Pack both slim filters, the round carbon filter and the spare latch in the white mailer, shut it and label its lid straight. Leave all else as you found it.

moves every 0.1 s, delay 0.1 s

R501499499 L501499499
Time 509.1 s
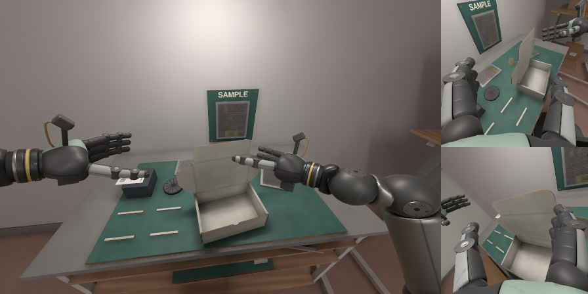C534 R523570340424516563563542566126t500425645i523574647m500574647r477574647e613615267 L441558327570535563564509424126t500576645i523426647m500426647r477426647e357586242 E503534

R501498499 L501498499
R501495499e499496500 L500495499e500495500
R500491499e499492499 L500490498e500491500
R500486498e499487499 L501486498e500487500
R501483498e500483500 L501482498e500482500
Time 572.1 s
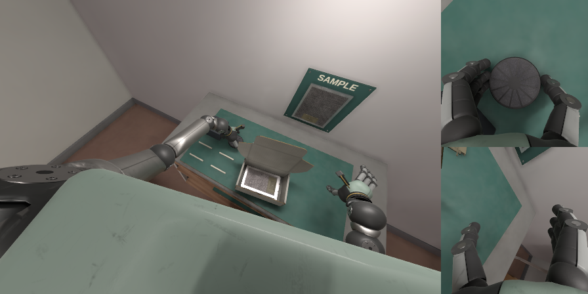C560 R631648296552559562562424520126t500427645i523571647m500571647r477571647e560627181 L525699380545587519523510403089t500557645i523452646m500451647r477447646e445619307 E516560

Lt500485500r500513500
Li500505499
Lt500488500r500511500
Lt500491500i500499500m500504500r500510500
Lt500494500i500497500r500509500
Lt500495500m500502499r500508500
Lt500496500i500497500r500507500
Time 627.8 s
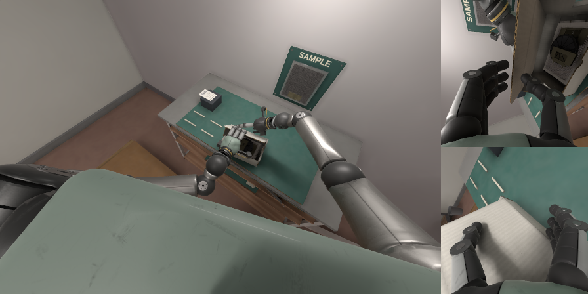C560 R539674385444571542583550527118t500431645i523567647m500567647r477567647e585604283 L520644351543534583484594470020t500520645i523483647m500482647r477481646e414627281 E516560

L496508492508500496500t500496500i500506500m500505500r500504500
L496508492508500496500t500496500i500500499m500500499r500505500
L496509492507500496500t500496500i500499499m500499499r500505500
L497509493505500497500t500496500m500498500r500505500
L498509495504500498500t500496500r500500499e501501499
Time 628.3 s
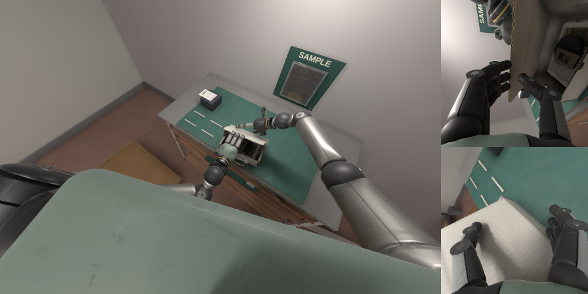C560 R539674385444571542583550527118t500431645i523567647m500567647r477567647e585604283 L518649348546519587491598483012t500515645i523486646m500486646r477486647e412628277 E516560

L498510495503500498500t500496500r500500499e502501500
L498510496502500499500t500496500r500501499
L499510497t500496500r500502499
L499511498t500496500r500502499
L500511497t500499499i500501500m500502499r500503499
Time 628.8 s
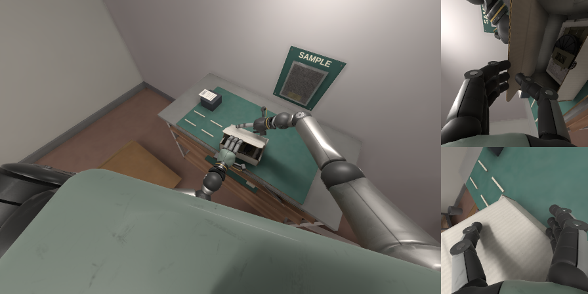C560 R539674385444571542583550527118t500431645i523567647m500567647r477567647e585604283 L517654346546513588494599488008t500510645i523484646m500484647r477484647e412629275 E516560

Rr500499500 L500511497t500492496i500506499m500507498r500507498
L500511499t500484491i500511497m500512496r500512496
R500500498r500496501 L501511500t500478487i500514495m500515495r500515495
Rr500494501 L502512501t500483490r500512495
Rr500491502 L502512502t500491495i500504499m500508497r500505498
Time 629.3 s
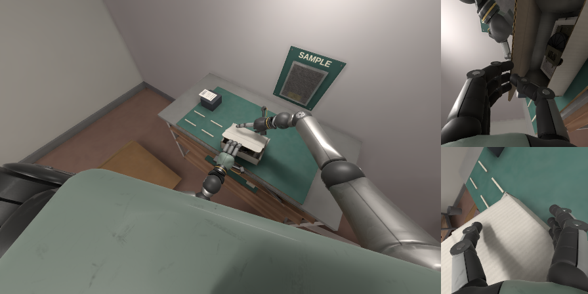C560 R539673385444571542583549527118t500431645i523567647m500567647r477572645e585604284 L517659345546513588494599488000t500501641i523490645m500488645r477489645e413629274 E516560

Rr500489503 L502511503
Rr500486504 L502511504t500488492i500505499m500512495r500507497
Rr500484505 L504512506
Rr500481505 L505510508
Rr500477506 L506507510
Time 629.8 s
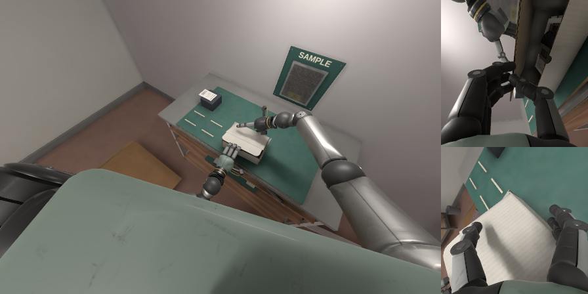C560 R540673386444571542583548529118t500431645i523567647m500567647r477577643e586603284 L517664345547513587494599488000t500499640i523493642m500487646r477493644e414630273 E516560

Rr500474507 L506504510
Rr500470508
Rr500467508
Rr500466508
Rr500471505 Lt500486491
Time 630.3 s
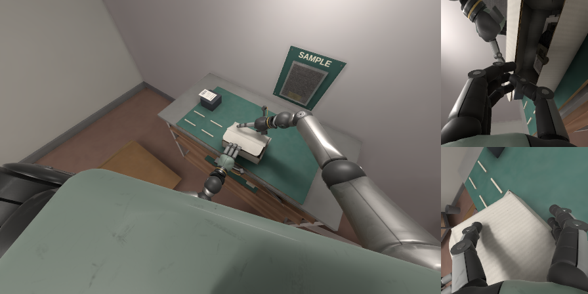C560 R540673386444571542583547529118t500431645i523567647m500567647r477576643e585603284 L517667346547514587494599488000t500500641i523494642m500488646r477494644e415631273 E516560

Rr500477503
Rr500482502
Rr500486502
Rr500489502
Rr500491502
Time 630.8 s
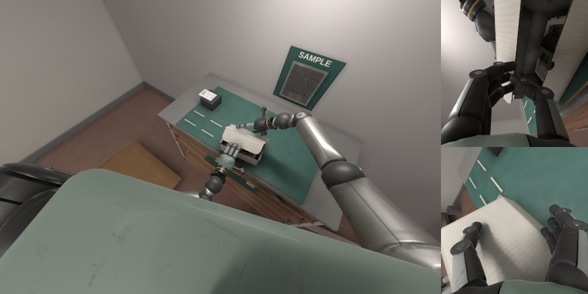C560 R539674385444571542583549528118t500431645i523567647m500567647r477558649e585604283 L518667347546514588494599488000t500500641i523494643m500488646r477494643e416631273 E516560

R497497499r500492501 L503499504497500501500
R497498501501500500500r500494501 L505500510492500504500
R497498500502499499500r500495501 L506503513487500507500e499495517
R496499498502499498500r500495501 L506507512484501508500
R497500497502499497500r500496500 L505507508485501507500t500489492i500502499m500510496r500503499
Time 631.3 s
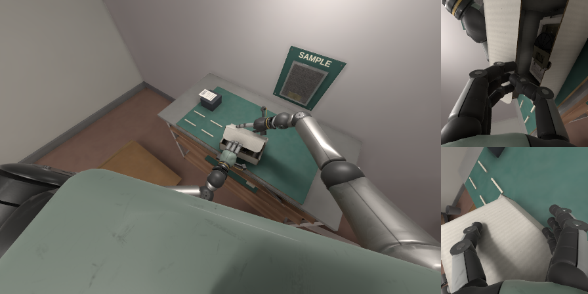C560 R539674386444571543583548529118t500431645i523567647m500567647r477561649e585604283 L519668350544526586488597477000t500499641i523494643m500488646r477495643e416630276 E516560

R497500495502498496500r500497500 L503506504487500506500t500490495i500501500r500503500
R497500495503498496500r500499500 L502506502489500506500t500491495i500501500m500513496
R497501495503498496500r500499500 L502506503490500506500t500490494r500501500
R497503494503498495500t500500499r500500499 L502509502488501506500t500508505i500495504m500502501r500494504
R496505494505497492500r500501499 L501513500485501507500i500496504m500504501r500497504
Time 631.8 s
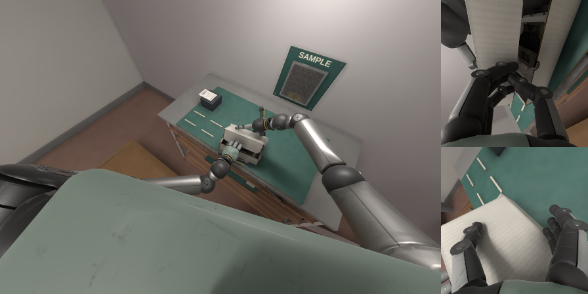C560 R538674385448572545585540534117t500432646i523567647m500567647r477562648e586606281 L520674353539552576476586454000t500497640i523498642m500486646r477498642e416629281 E516560

R497505494506496491500r500502499 L500513499488500507500i500498503
R498504494505497493500 L500509498494500504500i500502501m500505500r500501501
R499503495504498494500r500502500 L499505498498500501500t500502501m500506499
R499503496r500503500 L499502498m500506500
Lt500498499m500501499
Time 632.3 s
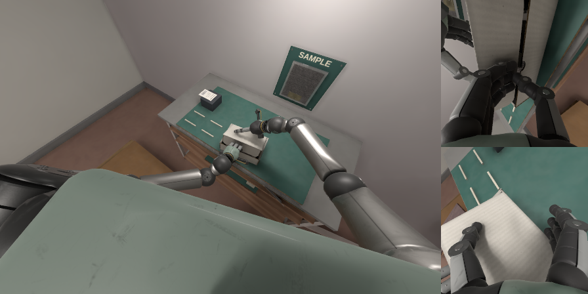C560 R537676383454574549587527541118t500431645i523567647m500567647r477564647e588609277 L520680352535564568470577443000t500505645i523495646m500491647r477495646e417628282 E516560

Rr500502500 Lt500496499m500501499r500501500
R500499499500500500500 L500499499
Lt500497499
L500499500t500498499
Lt500499499m500502499
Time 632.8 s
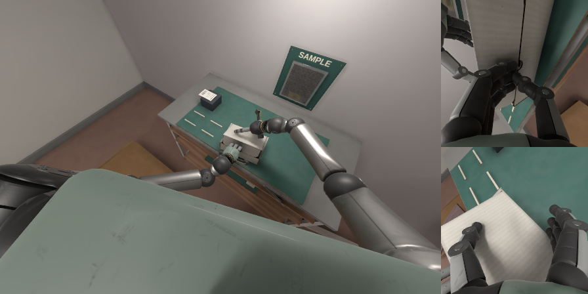C560 R537676384455574549588526540117t500432645i523567647m500567647r477568647e588609277 L520680351535564568470577443000t500505644i523496646m500491647r477496646e417629282 E516560

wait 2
R499502497502499497500t500499501 L499500499502500499500
R498504496503498494500 L498500497503500498500
R497505495503498493500 L498499498m500501500
R497506495503498493500 L499499499501500500500
R498504496 Lt500499499
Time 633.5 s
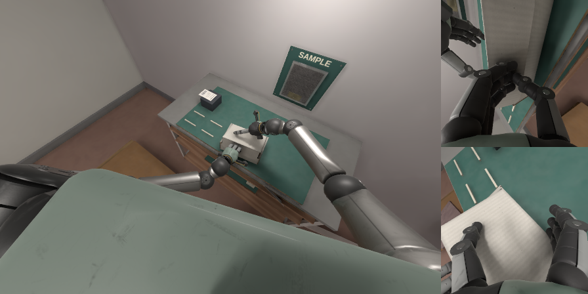C560 R536677383459575551588519543117t500432646i523567647m500567647r477568647e588610275 L519681350536562570471578445000t500505644i523496646m500491646r477496646e416629281 E516560

Rr500499500
hold
Rt500498499r500498500
R500501498500500500500 L501498501
R501500501497501504500 L501495502500499500500m500499500
R502498504495501508500 L502491502t500499499
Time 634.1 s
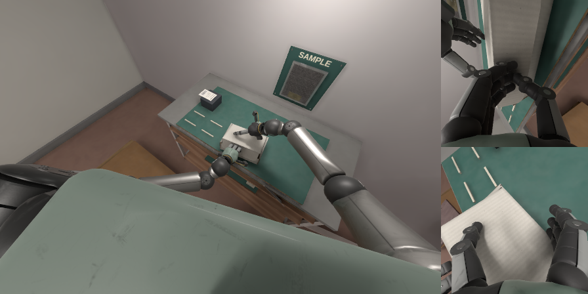C560 R536678383459575552588518543118t500431645i523567647m500567647r477568646e589611275 L519680350536562570471578445000t500506644i523496646m500492646r477496646e416629281 E516560

R502496506493501509500t500500499 L502490503500498500500
R502496506494501509500t500501500r500497501 L503492503
R501497503496501506500 L502495501
L501497500
R499498498r500496501
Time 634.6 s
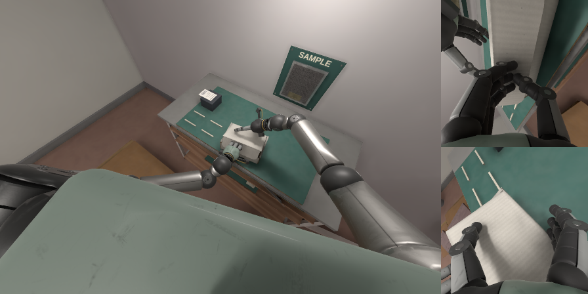C560 R537676385450574545586533540118t500431645i523567647m500567647r477569646e585607281 L519677351535562570473578444000t500506644i523496646m500492646r477496646e417629281 E516560

R499499498
hold
Rr500494502 L501498501502500499500
R500499499499500502500 L502495504506500497500
R500498499499501502500 L503493506510499495500
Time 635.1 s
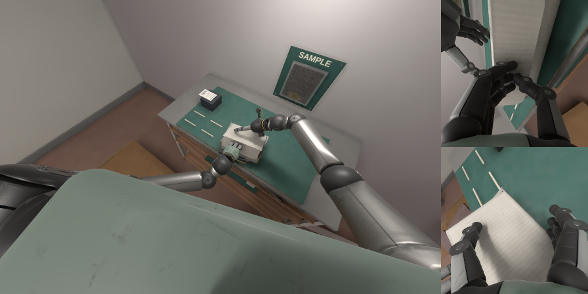C560 R537676385450574545585533540118t500431645i523567647m500567647r477569646e585606281 L520676352535560572473580446000t500506644i523496646m500492646r477496646e417629282 E516560

R499498499499501502500r500494502 L503493507510499495500
R499499499r500493502 L503494506508500497500
R499499499499501501500 L503495506506500497500
Rr500492502 L504496507507500497500
L504499508508500496500
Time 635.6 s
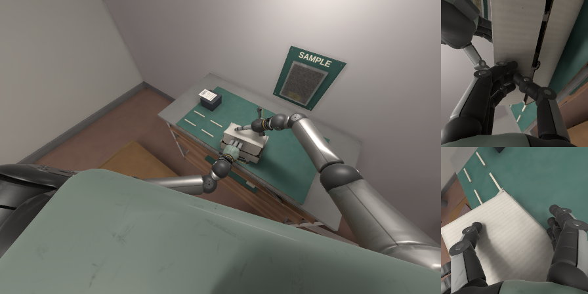C560 R537676386449573544585536539118t500431645i523567647m500567647r477569646e585606282 L521673355539546580480589458000t500506644i523496646m500492646r477496646e419629281 E516560

L505501508507500496500
Rr500491502 L504501506505500498500
L502500503
hold
hold
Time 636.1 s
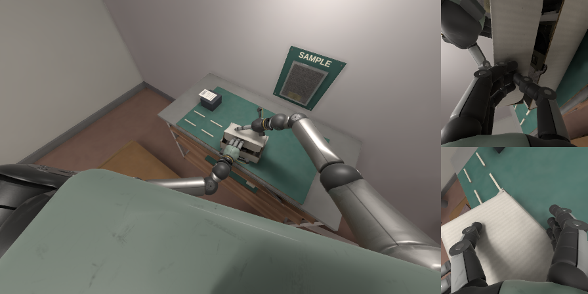C560 R537676386449573544585536539118t500431645i523567647m500567647r477568646e585606282 L522673357540537584483593467000t500506644i523496646m500492645r477496646e421630280 E516560

R497501497501499498500r500491503 L500504499498500501500e501499505
R497502496503498495500 L500508498496500502500
R496503495504498494500 L499510497494500503500
R496504495505498494500r500491502 L499509496492500504500
R496504495505498494500r500490502 L499509496492500504500
R497504495504498494500 L499508496492500503500
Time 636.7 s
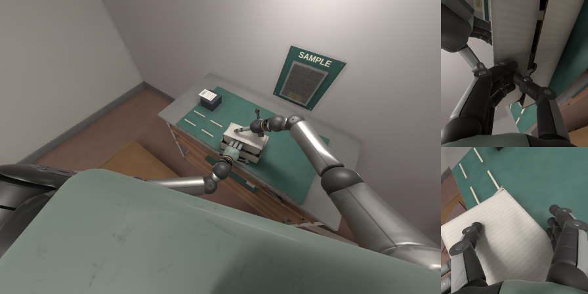C560 R537677385453575547586527543118t500431645i523567647m500567647r477568647e586608279 L521678356539546580480589459000t500506644i523496646m500492645r477496646e420630281 E516560

R497503496 L499504498495500502500m500498501
R498502496501499498500
R498501497 L501499501
Lt500499500
L500498501t500499499
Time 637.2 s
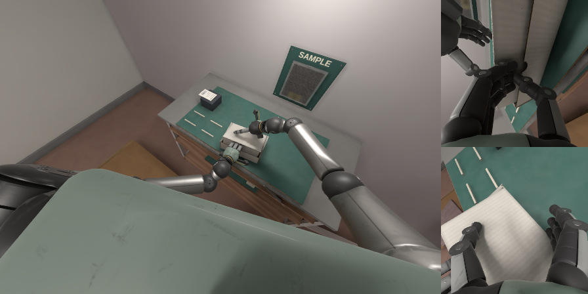C560 R536678384456575550587521545118t500431645i523567647m500567647r477567647e587609277 L521680354537553576477585452000t500507644i523496646m500492645r477496646e419630281 E516560

R498502499502499497500 L495496498
R499504501503499494500t500501501 L489494495t500499499
R499504500503500494500 L483493493
R498503499503500495500t500504501r500495501 L480494491t500491496i500504498m500504498r500505498
R498504498504499494500r500497501 L480493490t500482490i500509495m500510496r500510495
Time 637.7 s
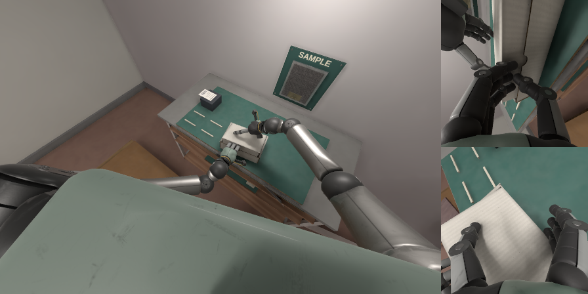C560 R536678385460576551587515546120t500429644i523567647m500567647r477562648e586610277 L516678353537553577477585452000t500506643i523496646m500490646r477496646e415628280 E516560

R498504498504499494500t500505501r500498500 L482493490t500479487i500511494m500512494r500512494
R499505498505500493500r500499500 L483494491t500487492i500506497m500509496r500505497e483492500
R499505498505500492500t500505501r500499500 L487494493t500495497i500498501m500507497r500498501
R499505498507500492500r500501500 L493496496t500503501i500493504m500504499r500493504
R500505498508500494500 Lt500507503i500491504m500502500r500491504
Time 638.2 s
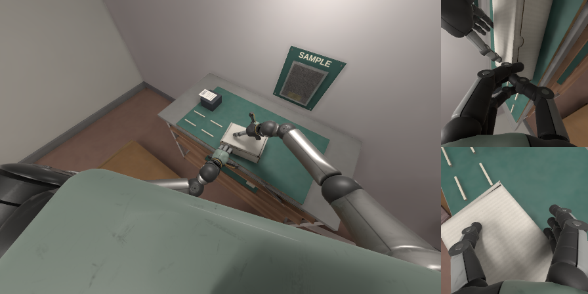C560 R536680385466576556588504548119t500430645i523567647m500567647r477563647e587611275 L508676348537553576477585453000t500499640i523506641m500488647r477506641e405625279 E516560

R501504497507500495500r500503500 Lt500506502
R501502498505500496500
Rt500503502r500503500 Lt500494497i500503499m500506498r500503499
R502504498 Lt500484490i500509496m500511495r500509496
R502504498501501498500 Lt500479487i500511495m500513494r500511495
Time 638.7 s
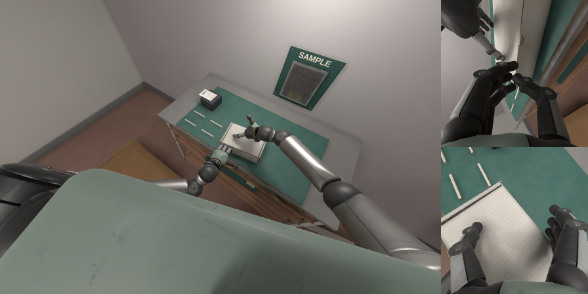C560 R535681385471572563588493548117t500432645i523567647m500567647r477566647e588614272 L507675348537553577477585453000t500505642i523497645m500490647r477498645e405625279 E516560

Rt500503501 Lt500487493i500505498m500510496r500505498
Lt500496498i500498501m500507497r500498501
R501503500 L500498499499500500500t500501500i500494503m500506498r500494503
R503499502 L499489499498500501500t500508501i500490503m500501499r500490503
R504492505e502494506 L499480500497500502500t500519503i500482503m500492500r500483503
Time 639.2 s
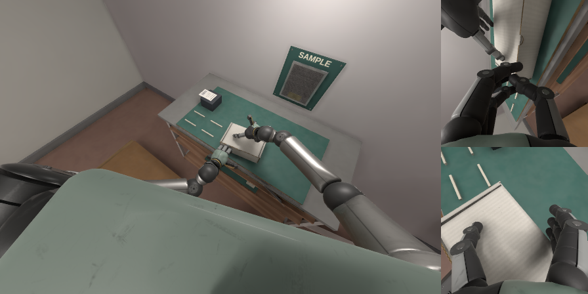C560 R535681385471572563588494547117t500432645i523567647m500567647r477567647e589614271 L507675348537553576477585452000t500500640i523503643m500488647r477504643e405625279 E516560

R505483507e505492507 L500477500499500501500t500525504i500483502m500486501r500482502
R503477505t500500499e505492506 L501478499502500499500i500482502r500483502
R502479501t500498499r500500499 L500486498503500499500m500493500r500488501
R501482500 Lt500506501m500498500
R500490499 Lm500501499r500496500
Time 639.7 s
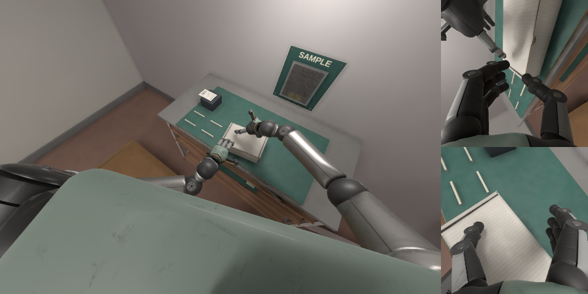C560 R537673387473572564588492547116t500434645i523567647m500567647r477567647e591611273 L506665348537553576477585452031t500524644i523481646m500476647r477482647e403623279 E516560

Lt500500501m500501500
Rt500499500
Lt500499500m500501500
hold
Lt500499500 B503504497
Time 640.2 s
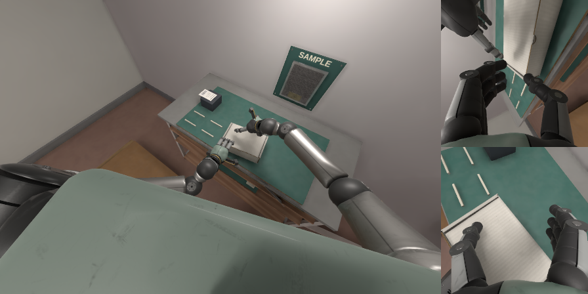C560 R537671387473572564588491547118t500432645i523567647m500567647r477567646e591611273 L506665348537553576477585452031t500525645i523478647m500476647r477478647e403623279 E516560

Lt500499500m500501500 B509512492
B516521486
Lt500499500 B522529480
B527536476
B532542471
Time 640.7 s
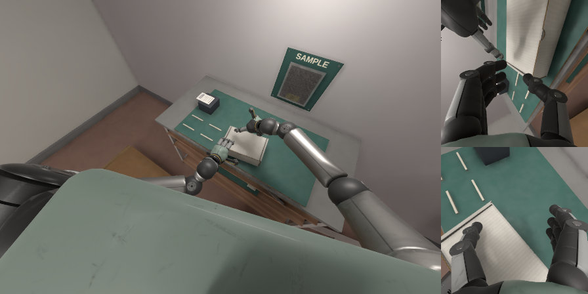C560 R536671388472572564588492547118t500431645i523567647m500567647r477567646e591611273 L506665349537553576477585452029t500524645i523478647m500477647r477478647e404624278 E516560

B536546468
B538549465
B540551464
B541553462
B541553463
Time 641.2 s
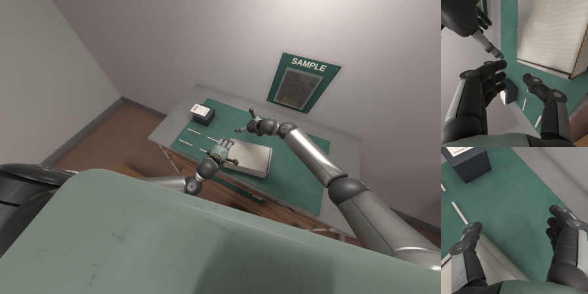C560 R537671387473572564588491547118t500431645i523567647m500567647r477567646e593611272 L506665348537553576477585452029t500524645i523478647m500477647r477478647e405624276 E516560

B540551465
B538548467
B533543470
L502499498500500500500 B528537474
B524531477
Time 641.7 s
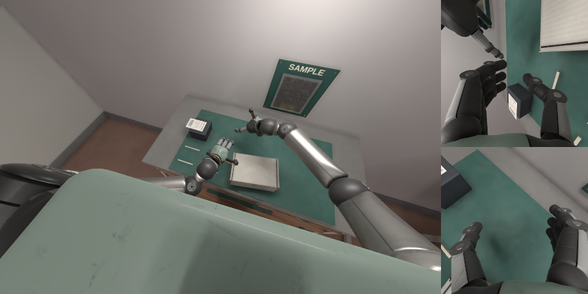C560 R537671386473572564588491547118t500431645i523567647m500567647r477567646e594611271 L507665347537553576477585452029t500524645i523478647m500477647r477478647e405623275 E516560

B518523483
B512516489
B506508495
hold
hold
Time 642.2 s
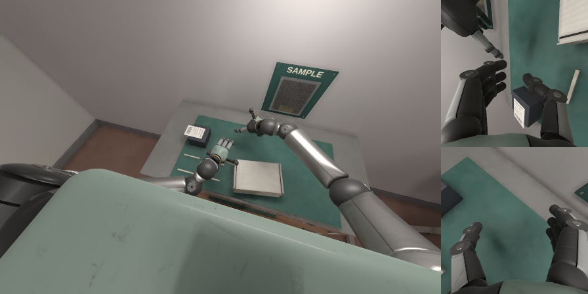C560 R537671386473572564588491547118t500431645i523567647m500567647r477567646e593611271 L507665347537553576477585452029t500524645i523478647m500477647r477478647e404623278 E516560

hold
hold
hold
R508498500500502499500t500503500i500499500m500498500r500497501 L492501504501503501500
R519495499500504498500t500506500i500495500m500495500r500493501 L483501508502507502500
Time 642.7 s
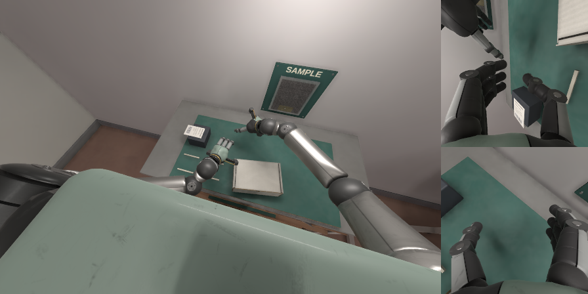C560 R537671387473572564588491547118t500431645i523567647m500567647r477567646e591611273 L506665348537553576476585452029t500524645i523478647m500477647r477478647e403623279 E516560

R531492499501506497500t500509500i500492500m500491500r500490500 L473501514503511503500
R540490500501507495500t500510500i500490500m500490500r500489500 L465502519503514504500
R545488501501509495500t500508500i500490500m500489500r500490500e518493494 L460503522503517504500
R547488502501509495500t500506500i500490500m500489500r500490500e518491495 L458503523503518504500
R548488501502509494500t500505500i500489500m500489500r500489500e516492494 L457503524502518504500
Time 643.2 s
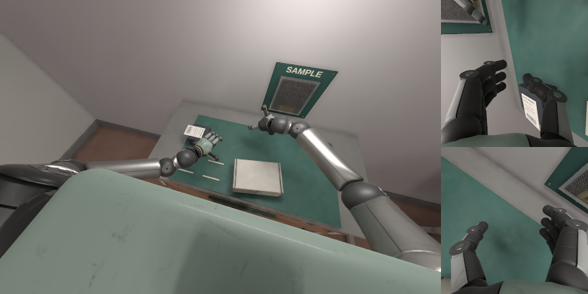C560 R557666388487573567592484535093t500443645i523555647m500554647r477554647e599609269 L489667358551552568460585465029t500524645i523478647m500477647r477478647e384606286 E516560

R549487500502510494500t500506500i500489500m500489500r500489500e515493493 L456501525502518504500
R548487499502509495500t500507500i500489500m500488500r500489500e514493494 L457500524502518503500
R550487500502509495500t500509500i500489500m500488500r500489500e514492495 L456500524503518503500
R549488500502509495500t500509500i500489500m500488500r500488500e512492495 L457500524503518502500
R548488500502510495500t500510500i500489500m500488500r500488500e511493496 L457500525502518502500
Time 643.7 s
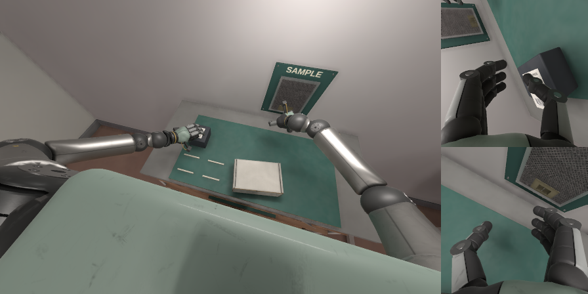C560 R584660388507571570595474518068t500451646i523539647m500537647r477537647e608605265 L465668371568553551446583485029t500524645i523478647m500477647r477478647e372586290 E516560

R548488500503510495500t500510500i500488500m500488500r500488500e511492496 L457501524502518501500
R549487499503509495500t500509500i500488500m500488500r500488500 L457503522503518501500
R548487499503509495500t500510500i500488500m500488500r500488500 L457505521503517501500
R547487499503509495500t500511500i500488500m500492500r500489500 L461505518503516500500
R545488498503509495500t500512499i500494499m500494499r500494499e508491499 L470504514502513500500
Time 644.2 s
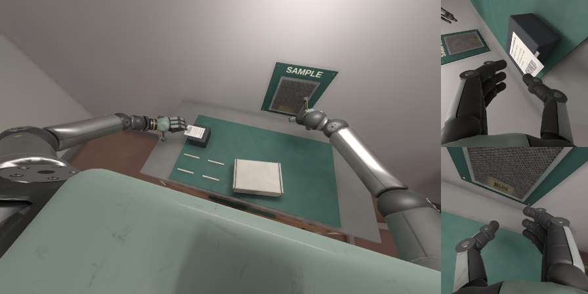C560 R609654389524567571594465501041t500462646i523523647m500521647r477522647e614601262 L443670383579553531443582505029t500524645i523478647m500477647r477478647e375583297 E516560

R542489498503508495500t500513499i500494499m500496499r500496499e508491500 L479502509502508500500
R533491499502506496500t500513500m500497500 L489500504501504500500
R522493498501504498500t500510500i500499500m500501500r500500501
R511495498501502499500t500506498i500496499m500496499r500495499 L500499498500500501500
R503498498501501499500t500501500i500499500m500499500r500499500
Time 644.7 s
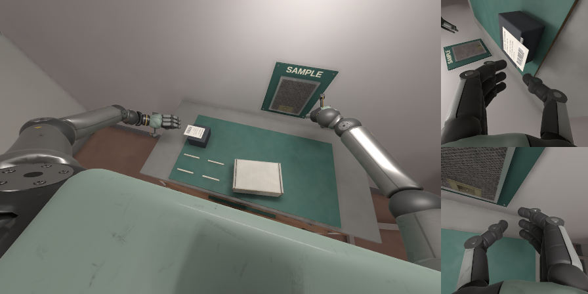C560 R629648388538562569590459488018t500480645i523515646m500515647r477515647e618597260 L433671387583552521445582515029t500524645i523478647m500477647r477478647e382584306 E516560

Rt500503500 L501499499
Rt500506498i500498499m500499499r500498499
Rt500513495i500494498m500494498r500494498
Rt500501500i500501500m500500501r500501500
Rt500501500i500500501m500500501r500500501 L501498498
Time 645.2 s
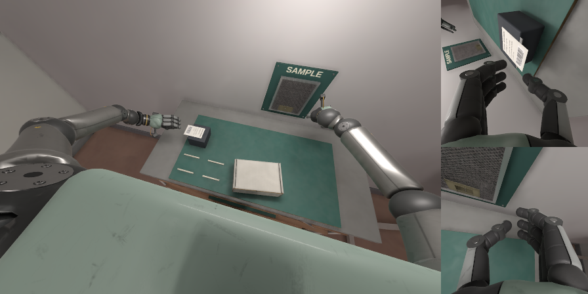C560 R629648388538561569590458487005t500488642i523511645m500511645r477510645e618597260 L434671387583552521445582515029t500524645i523478647m500477647r477478647e382584306 E516560

Rt500496503i500503502m500503502r500504502 L501498498
Rt500497502i500502501m500502500r500502501 L501498498
hold
hold
L503509498
L506519498
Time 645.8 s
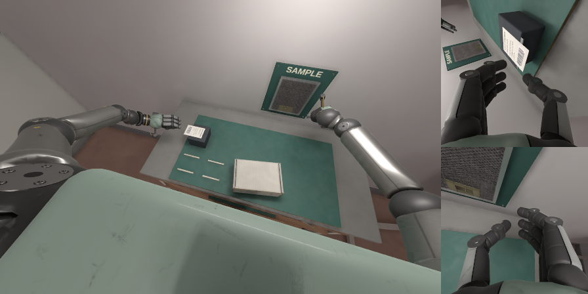C560 R629648388538561569590458487012t500485645i523514647m500514646r477514647e618597260 L434671387583552521445582515029t500524645i523478647m500477647r477478647e382584306 E516560

L510523499500501500500
L511522500
L513515501
L515506502
L515501502
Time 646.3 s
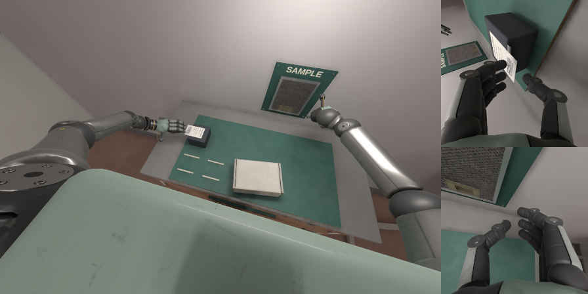C560 R629648388538561569590458487012t500485645i523514647m500514646r477514647e618597260 L439682387583552520445582515029t500524645i523478647m500477647r477478647e390591309 E516560

L514500501
L508499501
hold
hold
L500499498
hold
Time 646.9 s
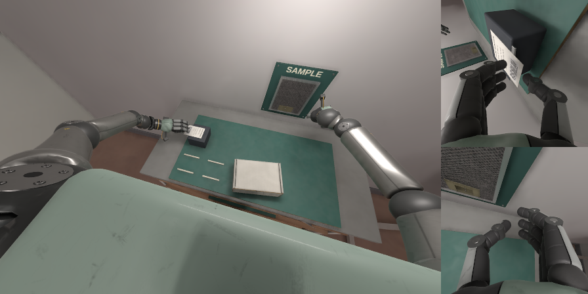C560 R629648388538561569590458487012t500485645i523514647m500514646r477514647e618597260 L444683389583552520445582515029t500524645i523478647m500477647r477478647e392592310 E516560

hold
Lt500486500i500508500m500508500r500508500
hold
Lt500486499i500508500m500509500r500508500
Li500506500m500510499r500506500
Lm500509498
